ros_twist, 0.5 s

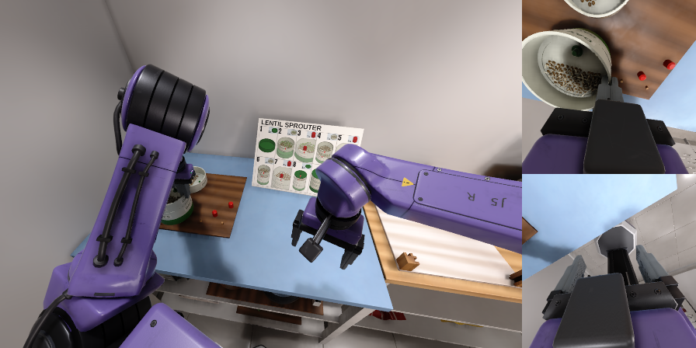R 358 23 239, 0 0 -100, 0 -100 0, 94. L 411 502 116, 0 0 -100, 44 -90 0, 4. Base. Camera 124 40 631, 66 35 -67, 47 -88 0

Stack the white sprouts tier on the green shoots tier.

right_twist: {linear: {x: 0.000, y: 0.000, z: 0.000}, angular: {x: 0.00, y: 0.00, z: 0.00}}
right_gripper: {position: 0.094}
left_twist: {linear: {x: 0.000, y: 0.000, z: -0.002}, angular: {x: 0.00, y: -0.01, z: 0.00}}
left_gripper: {position: 0.016}
cmd_vel: {linear: {x: 0.000, y: 0.000}, angular: {z: 0.000}}
